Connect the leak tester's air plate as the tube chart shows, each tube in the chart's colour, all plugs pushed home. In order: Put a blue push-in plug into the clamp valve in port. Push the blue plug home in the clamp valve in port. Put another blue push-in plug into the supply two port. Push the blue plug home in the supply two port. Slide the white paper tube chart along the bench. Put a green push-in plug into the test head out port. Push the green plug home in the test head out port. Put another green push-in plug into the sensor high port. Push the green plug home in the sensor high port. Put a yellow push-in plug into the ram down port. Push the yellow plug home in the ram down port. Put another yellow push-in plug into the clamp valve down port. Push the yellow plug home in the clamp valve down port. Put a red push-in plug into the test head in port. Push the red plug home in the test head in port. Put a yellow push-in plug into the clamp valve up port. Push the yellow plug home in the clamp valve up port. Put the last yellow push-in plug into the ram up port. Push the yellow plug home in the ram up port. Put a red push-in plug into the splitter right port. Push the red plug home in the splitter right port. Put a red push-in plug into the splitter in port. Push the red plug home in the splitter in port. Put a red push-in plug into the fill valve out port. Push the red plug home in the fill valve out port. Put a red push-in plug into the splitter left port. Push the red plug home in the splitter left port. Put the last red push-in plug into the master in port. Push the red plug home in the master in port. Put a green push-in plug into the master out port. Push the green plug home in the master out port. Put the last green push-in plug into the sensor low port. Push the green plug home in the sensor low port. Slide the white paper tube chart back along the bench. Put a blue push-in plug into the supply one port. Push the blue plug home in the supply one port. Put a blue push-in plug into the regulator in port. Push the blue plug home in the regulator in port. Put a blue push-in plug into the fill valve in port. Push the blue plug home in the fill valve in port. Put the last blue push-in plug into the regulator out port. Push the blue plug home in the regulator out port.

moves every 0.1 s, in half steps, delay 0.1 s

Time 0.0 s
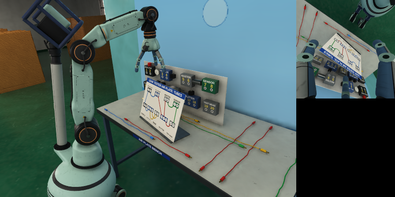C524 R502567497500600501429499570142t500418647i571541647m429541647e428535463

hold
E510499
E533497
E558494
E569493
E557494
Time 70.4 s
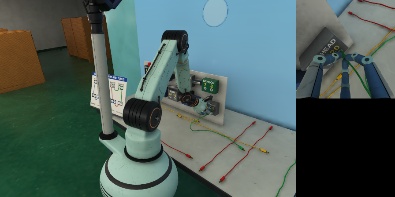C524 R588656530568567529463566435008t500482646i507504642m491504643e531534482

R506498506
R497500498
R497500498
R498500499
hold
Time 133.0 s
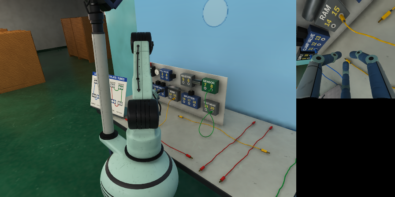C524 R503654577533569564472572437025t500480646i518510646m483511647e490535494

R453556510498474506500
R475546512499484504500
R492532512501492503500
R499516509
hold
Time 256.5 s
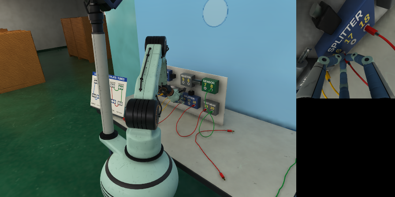C524 R550655573558569543461570440005t500489646i507503643m487499644e508540496

R489498495500508500500t500496500i504503500m496502500
R487502491500510500500t500496500i503502500m497502500
R488506490500508500500t500496501i502501502m499503501
R491506492499506502500t500497500i502502502m501504501
R495504497499504502500t500497500i503502502m501505501
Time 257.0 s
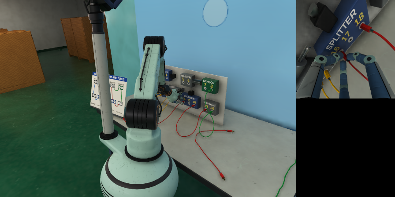C524 R548655572560569540457570443014t500484646i511506643m483502645e506540497

R498502499500502500500i503502502m500505501
R500500500i503502502
hold
Rm500501501
Rm500501501
Ri482490490m518491492
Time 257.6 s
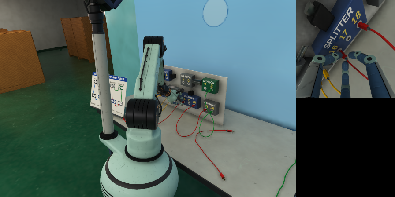C524 R547656571561570538456570443020t500482646i515508646m484509646e506541497

Ri479488486m522488486
Ri480489485m521488485
Ri479491483m521490484
Ri478494484m522493484
Ri478494484m523496484
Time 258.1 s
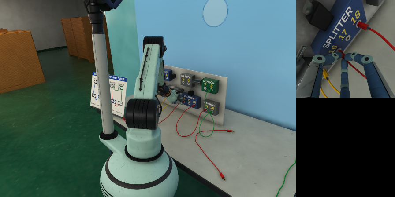C524 R547656571561570538456569443008t500481646i508500641m491501642e506541497

hold
Rm523496484
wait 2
R504500505
R507502507
R514502512
R520502518
R521502519
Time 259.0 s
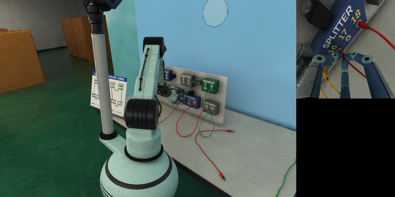C524 R547657571561570538456569443007t500481646i508501641m492502642e506542498

R519500515
R518498517
R515498514
R507500504
R498502496
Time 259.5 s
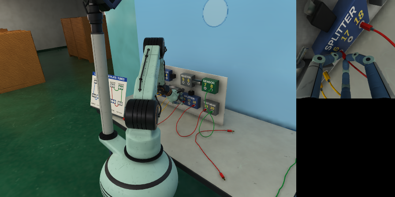C524 R549656573561570538456569443009t500481646i508505642m492506642e507542498

R496502495
hold
hold
hold
hold
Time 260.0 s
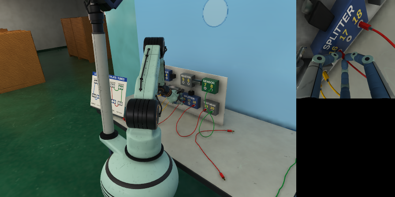C524 R548657572561570538456570443008t500481646i508501641m492502641e506542498

hold
R498496499
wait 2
R497494498t500499500i498504500m501504501
R493490496i512512507m488511507
R487484491i514513507m486512507
R478480486
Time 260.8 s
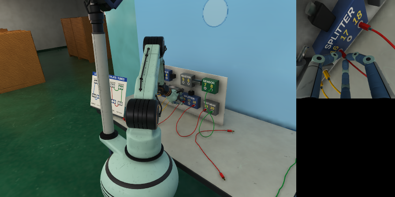C524 R547655571561570538456570443018t500480646i513508645m487508646e506541497

R466474482498494499500i503501500m498501500
R454470479498486496500i498497499m503497498
R430472471496476495500i497497499
R409478467494468494500
R399486467494464494500
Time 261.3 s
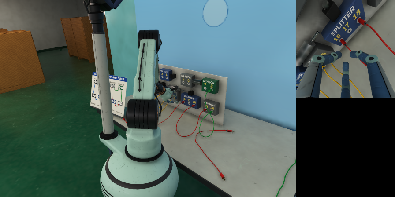C524 R534648565557569545466570437025t500480646i518511647m482510647e500532492

R400492470494462494500
R403498472496462495500
R404504475497462498500
R403508477497462498500
R404510478497464498500
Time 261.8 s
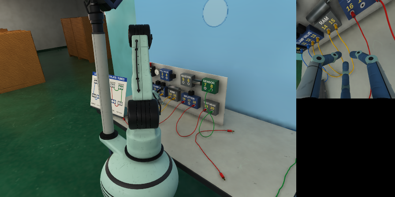C524 R506647558542568560494568427025t500480646i518510647m483510646e490525486

R404514478498464499500
R403516480497462501500
R401518483499460502500
R401522483499460502500
R402526486499462504500
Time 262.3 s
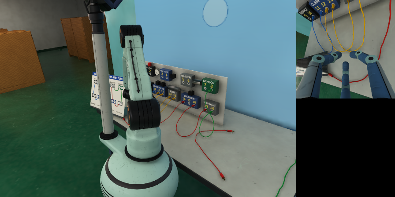C524 R482651553522568570518567428025t500480646i518510647m483510646e480525485

R402530488498462506500
R403536491498462506500
R407540496500466507500
R420544502499470509500
R437544509500476507500
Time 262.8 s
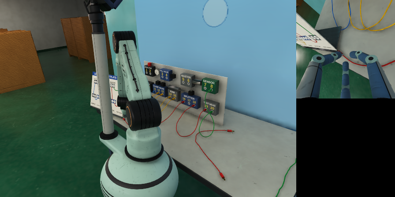C524 R452660550492569572540568439025t500480646i518510647m483510646e471531488

R462536514499484504500
R481526514499492504500
R495516508
hold
hold
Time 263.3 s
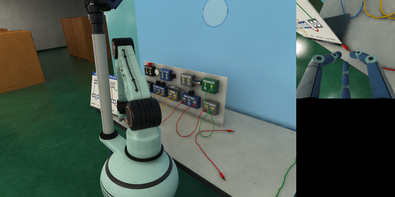C524 R444668552483569570544569442025t500480646i518510647m483510646e467539494

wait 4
R502502501
hold
R500500500
hold
R498502503
R493518517
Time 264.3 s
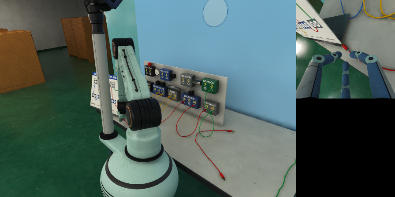C524 R445668552483569570543569442025t500480646i518510647m483510646e468539494

R490534534
R486544546
R485542545500502500500
R489536536
R494524524
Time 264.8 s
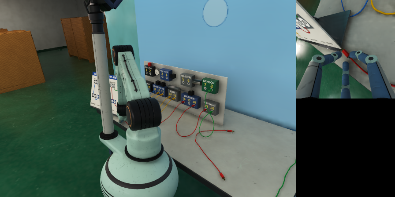C524 R442677561483569570543569442025t500480646i518510647m483510646e466549499

R497514512
hold
Rm496506503
Rm495507504
Rt500509500i492495500m502502503
Ri478488487
R501504503i478488487m518493491
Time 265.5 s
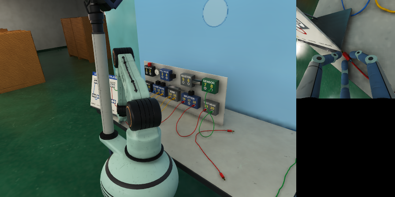C524 R441679564483569570543569442018t500482647i516509647m487505645e465552501

Rt500502500i479489485m522491485
Ri479491484
Ri478493484m520496487
Rt500501500
Rt500502499
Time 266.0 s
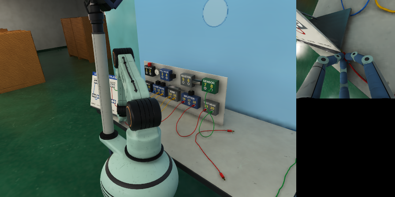C524 R441680564483569570543569442006t500487647i509502643m489499643e465553501

Rt500503499i478493484m521498488
hold
hold
R500490500
R500480500
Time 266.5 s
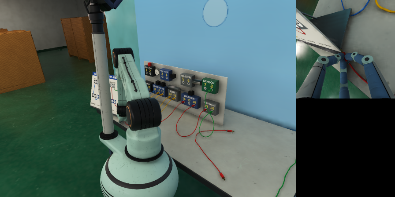C524 R441680564483569570543569442005t500488647i509502643m489499644e465553501

R500468500
R500460500t500499500
R500470500
R499486497t500498500m522497487
hold
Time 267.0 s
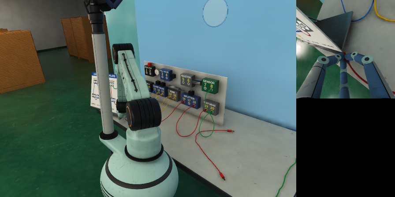C524 R441673564483569570543569442006t500488647i509502643m488499644e466546498

R500498500t500501500
Rt500501500
R500504500
R500512500
R500516500
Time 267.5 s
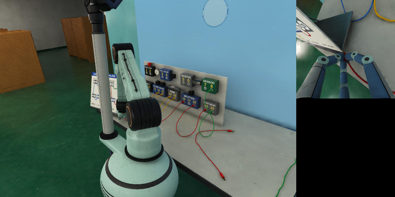C524 R441673564484569570543569442006t500488647i509502643m488499644e466546498

R500516500
R500518500
R500518500
R499514502
R500510500
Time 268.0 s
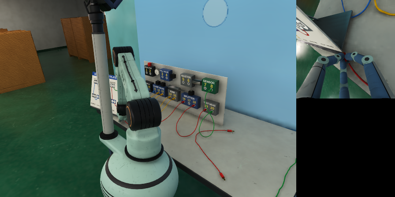C524 R441678564484569570543569442006t500488647i509502643m488499644e465551500

R501508496
R505504489
R508502481
R511500476t500501500
R512498474
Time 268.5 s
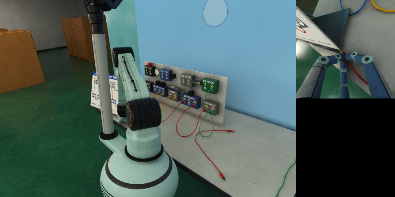C524 R442679562483569570543569442006t500488647i509501642m488499644e465551500

R511494476
R509486479t500502500
R507480486
R504476493
R501476498
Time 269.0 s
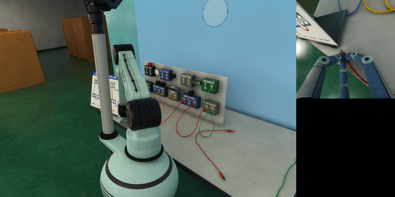C524 R444676556483569570543569442005t500489647i509502643m488499644e466548499

R500484500
R500494500
hold
hold
R500480500503502499500
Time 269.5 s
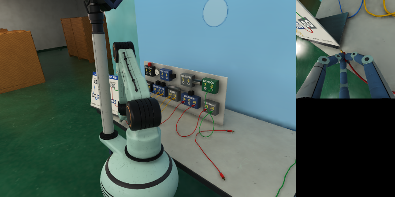C524 R445673556483569570543569442005t500489647i509502643m488499644e467544497

R503458499506504499500
R511438498507508500500
R520424499510514499500
R539422499514524497500
R555428500513530494500
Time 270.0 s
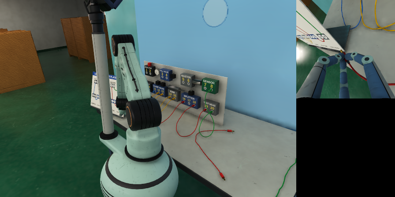C524 R448658556490564576539573443005t500489647i509502643m488499644e468535491

R562438505512534493500
R562446512512536493500
R558452517509536494500
R553452521508536496500
R550452526508538498500
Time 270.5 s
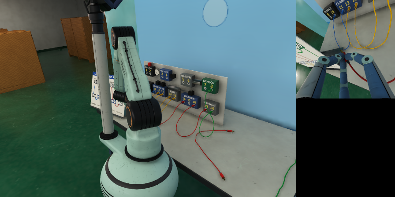C524 R465642559518556581524577441005t500489647i509502643m488499644e471526483

R548450529507538500500
R547452531505536503500
R547450534503536507500
R548452536502536511500
R547454538502534516500
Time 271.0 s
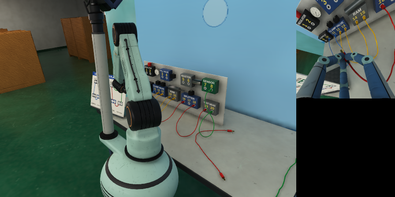C524 R479629567542554573501580440005t500489647i509502643m488499644e474522480

R547456541502532518500
R551458543501530520500
R553460547502528523500
R556466549504524527500
R564472556505522529500
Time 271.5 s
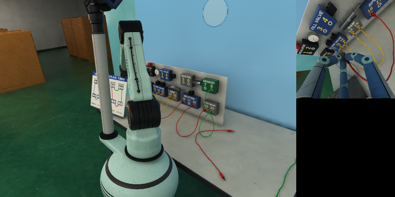C524 R493618578550562560469578445005t500489647i509502643m488499644e480520479

R569480559505520529500
R572492562507518526500
R570504561507516522500
R560510551506512516500
R544512539505508511500
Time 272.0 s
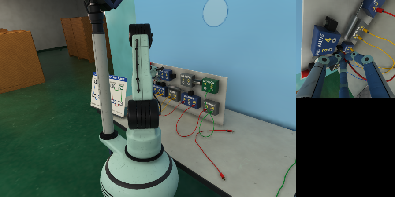C524 R511616594543571555442569457005t500489647i509502643m488499644e490524485

R528508523504504505500
R514506512502502501500
hold
R502502501
hold
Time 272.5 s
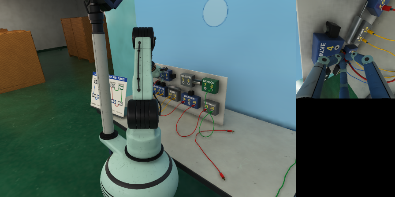C524 R516618599542572555438568460005t500489647i509502643m488499644e494529489

hold
hold
R503502502506496494500
R505504503512490489500
R505506503514488485500
R507506504513490487500
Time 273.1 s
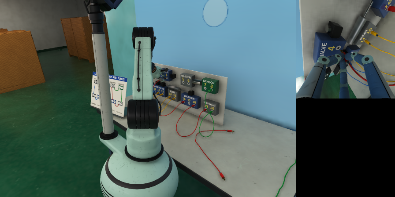C524 R517618600544566561444573461005t500489647i509502643m488499644e494528489

R509506508510492492500
R511502512
R513498513
R513498513
R512498510
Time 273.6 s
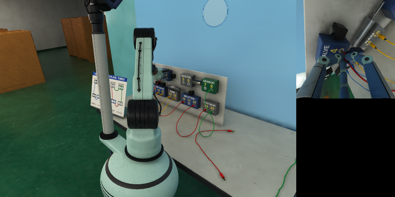C524 R520619603544560567449578463005t500489647i509502643m488499644e495530490

R512498510
hold
hold
hold
hold
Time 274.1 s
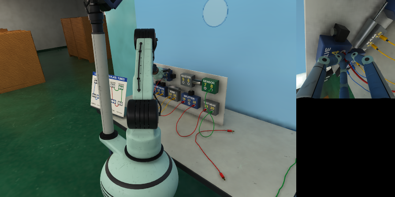C524 R521618604544560567449578463005t500489647i508503643m488499644e496530491

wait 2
R505498503t500499500i487495492m512497494
R503498502500502500500t500499500i499500499m501500499
R502496501496504502500t500498500i502501500m498501500
R498496499495506504500t500496500i504502500m497502500
R495498497493508507500t500495500i504502500m496502500
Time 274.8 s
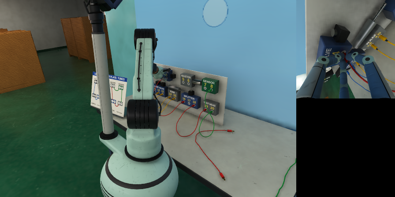C524 R521618604544562565448577463008t500488647i509504643m487500644e496530491

R490500493492510509500t500494500i503502501m498503501
R490502493492510509500i502502503m499505502
R492504495493508507500i502503503m500506502
R494502498495504504500i502503503m500505502
Ri502502501
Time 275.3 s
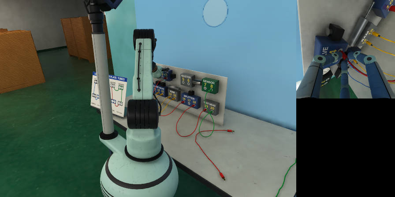C524 R519618602544569557440570462018t500481647i514507645m484506646e495531491

R500500500m500502501
hold
Ri490495499m509496500
Ri479488486m522488486
Ri479488486m521488486
Ri479489484m521488485
